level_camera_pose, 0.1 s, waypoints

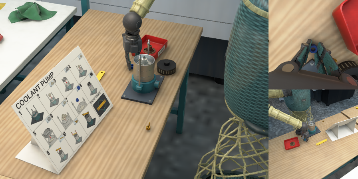R -4 1110 1642, 1 100 1, 98 -1 20, 21. Camera 1131, 0 61 79, 100 0 0
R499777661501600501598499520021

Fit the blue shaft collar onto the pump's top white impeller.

R499768661501600501598499520000
